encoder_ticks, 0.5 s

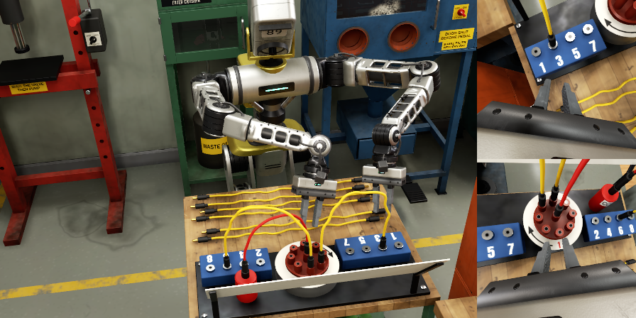R joints 103 4 -105 71 74 -84 67, 579 -28 127, 46 -27 -84, -5 -96 28, 24. L joints 105 47 -110 100 82 -57 16, 551 194 103, 45 -15 -88, -61 -77 -18, 24. Torso joints 411. Base. Camera 1681 -372 1168, -80 12 -58, 19 98 -6
3215,2089,849,2856,2893,1087,2816,24,3242,2587,799,3182,2975,1405,2225,24,411,0,0,2048

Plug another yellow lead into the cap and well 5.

3244,2192,833,2955,3038,982,2424,24,3292,2461,766,3134,3065,1165,2023,24,411,0,0,2048
